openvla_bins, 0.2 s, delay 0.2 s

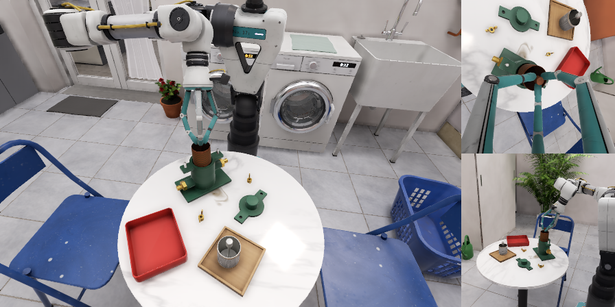R -87 -37 659, 1 97 26, -80 16 -57, 11, tips 0 -11 198, 10 6 199, -12 7 199. Camera 594, 4 -76 -65

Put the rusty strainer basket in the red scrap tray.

114 143 103 128 133 132 0 128 128 128 128 128 128 128 128 128
